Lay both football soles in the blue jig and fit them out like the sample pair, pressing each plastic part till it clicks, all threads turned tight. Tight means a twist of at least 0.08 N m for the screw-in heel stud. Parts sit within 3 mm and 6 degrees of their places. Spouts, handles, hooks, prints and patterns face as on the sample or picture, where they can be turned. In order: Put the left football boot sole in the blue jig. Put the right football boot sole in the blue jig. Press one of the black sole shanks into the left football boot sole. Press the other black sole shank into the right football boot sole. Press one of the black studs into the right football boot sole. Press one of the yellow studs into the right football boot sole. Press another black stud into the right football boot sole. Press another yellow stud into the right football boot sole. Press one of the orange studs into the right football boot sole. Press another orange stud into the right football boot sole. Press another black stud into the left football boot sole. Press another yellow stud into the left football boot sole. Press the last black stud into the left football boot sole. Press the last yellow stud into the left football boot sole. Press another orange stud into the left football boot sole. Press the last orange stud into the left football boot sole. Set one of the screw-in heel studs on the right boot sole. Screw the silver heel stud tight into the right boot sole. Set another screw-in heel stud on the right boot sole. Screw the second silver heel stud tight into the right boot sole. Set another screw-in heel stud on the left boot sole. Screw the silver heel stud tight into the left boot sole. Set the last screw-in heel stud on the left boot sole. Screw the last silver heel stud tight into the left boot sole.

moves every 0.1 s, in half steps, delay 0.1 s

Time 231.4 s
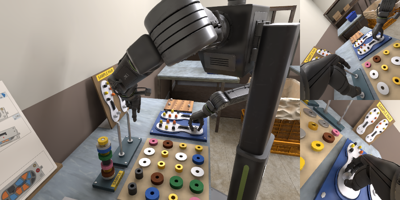C524 R556631455500600500410500544016t509525604i522554605m504553606r492536547l482535543e645577477 L485583408500600500486500401038t513495604i512427605m505464563r491467555l482467550e513503331

R508454568500480500500i498504500l501498505
R510458607500468500500t502498500m501503500r500498505l500499503
R514470640500452500500r500500504l501498503e517464678
R513480658500442500500r500500503l501499503e508438708
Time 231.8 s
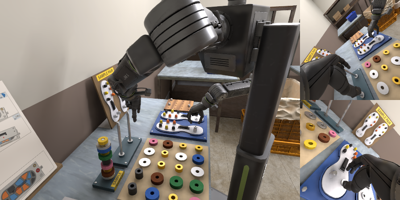C524 R557625466500600500406500533027t512520604i520559605m505560605r492534551l482534547e648576486 L485583408500600500486500401038t513495604i512427605m505464563r491467555l482467550e513503331

R513488669500436500500r500500502
R514492671499432498500
R515494673499432498500r500500502l500500501
R516494672497432499500r500500501
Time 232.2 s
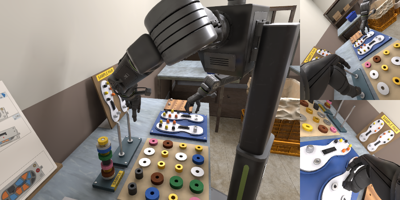C524 R559623488500600501400500502027t512519604i520559605m505560605r492534554l483533549e649564519 L485583409500600500486500401038t513495604i512427605m505464563r491467555l482467550e513503331

R516494666498438501500
R513494660498444501500r500499501
R512502652500452500500
R511514644500456500500
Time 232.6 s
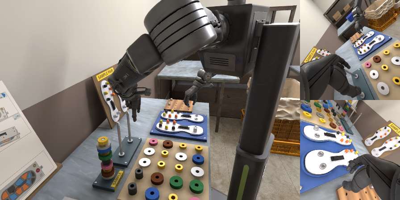C524 R562623517501600500408501462027t512519604i520559605m505560605r492534555l482533550e644543542 L485583409500600500486500401038t513495604i512427605m505464563r491467555l482467550e513503331

R507528615499464503500
R503540577499472503500
R502540540
R502532519
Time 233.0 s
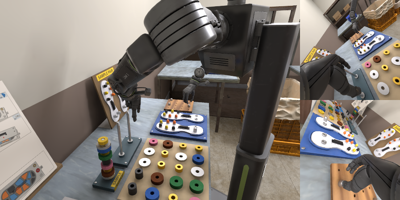C524 R563627534501600500416501446027t512519604i520559605m505560605r492533556l482533550e639538548 L485583409500600500486500401038t513495604i512427605m505464563r491467555l482467550e513503331

R502520505501496502500
hold
hold
hold
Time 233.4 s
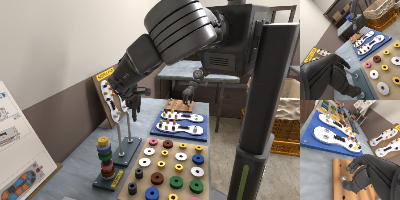C524 R563631536500600500418500443027t512519604i520559605m505560605r492533556l482533550e637540547 L485583409500600500486500401038t513495604i512427605m505464563r491467555l482467550e513503331

hold
R502502499
R504510498
R506518499500502500500t500501500i500498500m500498500
R506524499t501502500m500499500r500500499
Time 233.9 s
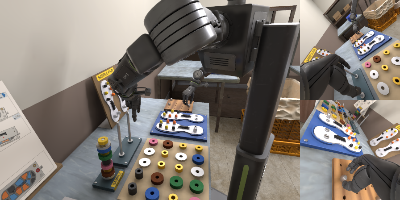C524 R563632536500600500418500443027t512519604i520559605m505560605r492533556l482533550e637541547 L485583409500600500486500401038t513495604i512427605m505464563r491467555l482467550e513503331

R504522500t501507499i499496499m500497499r500500498l500500498
R504516498t500503501i500496500m500496501r499500500l500501500
R502510499t500502501i500496501m500496501l500500501
R502506499t500502501i500497501m500496501r500500501l500500501
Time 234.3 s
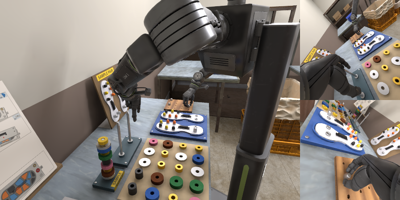C524 R563635536500600500417500444020t513524604i520555605m505557605r492533555l482533549e636543546 L485583409500600500486500401038t513495604i512427605m505464563r491467555l482467550e513503331

Rt500504500i500497500m500496500
Rt500506499i500496499m500497499
Rt501511497i499494498m500495498r500500498l500500498
R502498499t501514495i499493497m500494497l501500498
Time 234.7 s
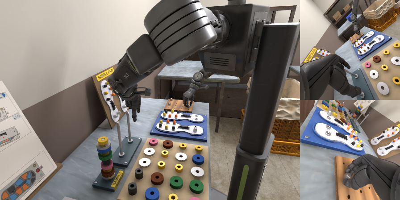C524 R564636536500600500417500444015t513525605i520552605m505552605r492533556l482533550e636543546 L485583409500600500486500401038t513495604i512427605m505464563r491467555l482467550e513503331

R501490497i499494498r500500497
R500468491498496501500t501513496i499494498m499494498l501500498
R501448482498488501500i499493498r500500498
R499436452500462500500r500500498l500500498
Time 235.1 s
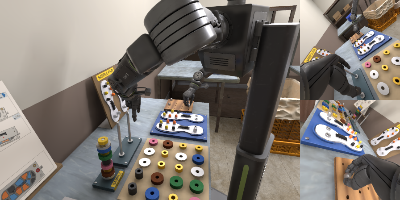C524 R563634536500600500418500443012t513527604i520551605m505552605r492533553l483533548e637542546 L485583409500600500486500401038t513495604i512427605m505464563r491467555l482467550e513503331

R496436421500436500500r500500498l500500498
R496452397500416500500
R495470384500406500500r500500498l500500498
R496484382500400500500
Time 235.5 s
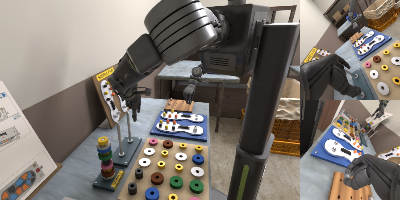C524 R563624524500600500441500419012t513527604i520551605m505551605r492533551l482533545e636540548 L485583409500600500486500401038t513495604i512427605m505464563r491467555l482467550e513503331

R494490382500398500500e418540503
R495494384500398500500r500501498l500501499e406542500
R495496384499398498500
R496496386499398498500
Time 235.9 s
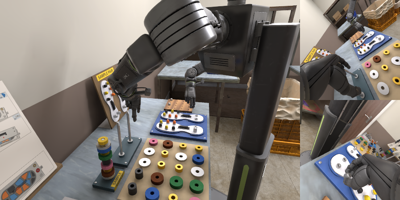C524 R562623505500600500492500400012t513527604i520551605m505551605r492534548l482533544e625545548 L485583409500600500486500401038t513495604i512427605m505464563r491467555l482467550e513503331

R495496384500398500500e371538480
R494496382498398501500r499501499l500501499e344518479
R495496380498398501500e318496473
R495502380500402500500e303484455
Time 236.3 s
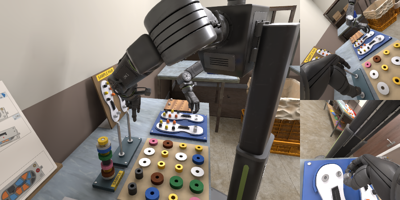C524 R560622486500600499547500412012t513527604i520551605m505551605r492535547l482534543e606552546 L485583409500600500486500401038t513495604i512427605m505464563r491467555l482467550e513503331

R496512386502410499500e307480434
R499524409502430499500r500502500e350492426
R500532435500450500500
R504530463
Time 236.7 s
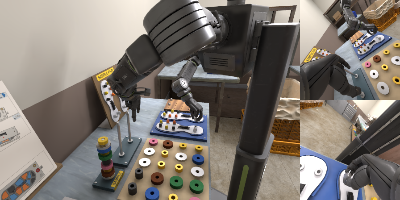C524 R559624470500600500580500440012t513527604i520551605m505551605r491535547l482535543e576550537 L484583409500600500486500401038t513495604i512427605m505464563r491467555l482467550e513503331

R504524483
R504514494500496500500
R502508499
hold
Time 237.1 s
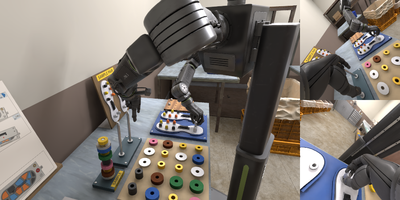C524 R559628466500600500587500450012t513527604i520551605m505551605r491537547l482535542e571552532 L485583409500600500486500401038t513495604i512427605m505464563r491467555l482467550e513503331

R502500499
hold
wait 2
R502502499
R501506497
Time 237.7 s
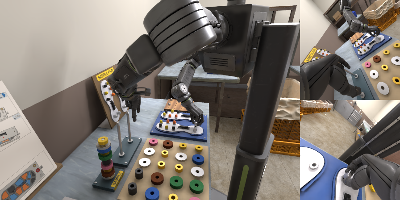C524 R559629466500600500587500450012t513527604i520551605m505551605r491537547l482535542e570552531 L485583409500600500486500401038t513495604i512427605m505464563r491467555l482467550e513503331

R501510497
R501510497
R502510499
R502508499
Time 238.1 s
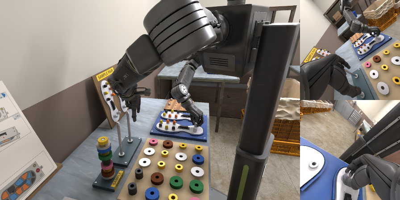C524 R559630465500600500587500450012t513527604i520551605m505551605r491537547l482535542e570553531 L485583409500600500486500401038t513495604i512427605m505464563r491467555l482467550e513503331

hold
hold
hold
R502504499499542503500
R504504498499584503500t501514496i498493498m501495498
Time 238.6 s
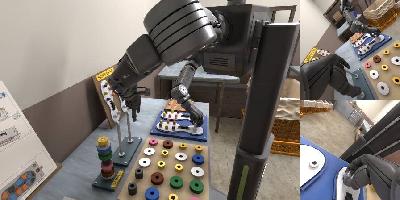C524 R559631465500600500587500450012t513526604i520550605m504550605r491537547l482535542e570553530 L485583409500600500486500401038t513495604i512427605m505464563r491467555l482467550e513503331

R504504498498618501500
R504504498498630501500e612510551
R502502499498630501500
R502502499498626501500
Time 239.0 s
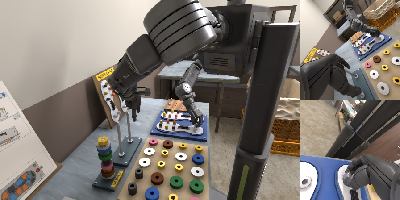C524 R559631465499600500558500419012t512526604i520550605m506550604r491537547l482535542e583555538 L485583409500600500486500401038t513495604i512427605m505464563r491467555l482467550e513503331

R502502499497620499500
R502502499497614499500
R502502499498610501500t503515495
R504502498498610501500
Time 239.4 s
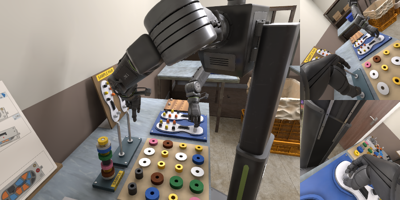C524 R559631465500600501486501401012t511526604i520550605m506550604r491537547l482535542e602557541 L485583409500600500486500401038t513495604i512427605m505464563r491467555l482467550e513503331

R504502498499614503500
R504502498499618503500
R503502501499624503500
R503502501501630502500
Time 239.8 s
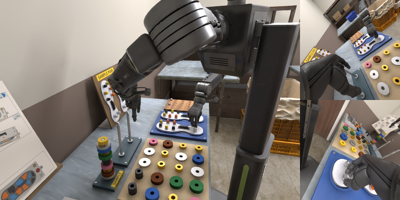C524 R559631465500600500432500427012t511525604i519549605m506550604r491537547l482535542e624565532 L485583409500600500486500401038t513495604i512427605m505464563r491467555l482467550e513503331

R503502501500634500500t506516495i499495498
R505502502501632502500
R505502502501612502500e566526351
R505502502503586501500
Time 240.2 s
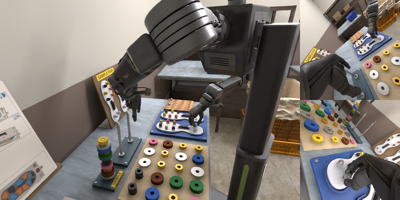C524 R559631465500600499401500488012t510525604i519549605m506550605r491537547l482535542e643573509 L485583409500600500486500401038t513495604i512427605m505464563r491467555l482467550e513503331

R504502500502564499500
R504502500500552500500
R504502500500548500500
R504502500500552500500t504511497i499494498m499495498
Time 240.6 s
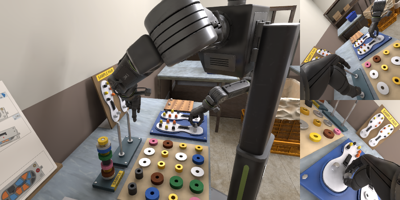C524 R559631465500600499404500529012t512527604i520550605m506551605r491537547l482535542e648575493 L485583408500600500486500401038t513495604i512427605m505464563r491467555l482467550e513503331

R502502499500574500500t501503499i500498499m500498499
R502502499500594500500t499499500i499500500m500501500e490494343
R504502500502580499500t499498500i500501500
R504500500502544499500t500498500i500502500m500502500
